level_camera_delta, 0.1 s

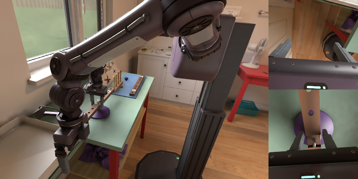R -182 499 766, 0 100 0, -97 0 26, 47. L -157 413 348, 0 100 0, 16 0 99, 110. Base. Camera 568, 3 45 89, 100 -7 0

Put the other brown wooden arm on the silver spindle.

R500496500500500500500 L500500500500500500500
